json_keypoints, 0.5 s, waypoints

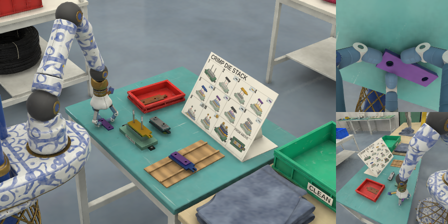R 391 187 -2, 0 0 -100, -1 -100 0, 28, tips 0 -22 131, 19 10 131, -19 10 131. Base. Camera -522 -1468 1279, 51 66 -55, 80 -60 1
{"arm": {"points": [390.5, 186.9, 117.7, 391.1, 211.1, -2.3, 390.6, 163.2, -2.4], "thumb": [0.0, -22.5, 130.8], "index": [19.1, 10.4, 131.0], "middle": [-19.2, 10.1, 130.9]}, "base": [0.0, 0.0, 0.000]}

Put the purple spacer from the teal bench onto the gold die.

{"arm": {"points": [390.3, 186.4, 146.5, 390.9, 203.1, 26.6, 390.6, 170.0, 26.5], "thumb": [0.0, -14.6, 126.6], "index": [4.7, 3.0, 121.6], "middle": [-4.1, 4.1, 121.8]}, "base": [0.0, 0.2, 0.000]}
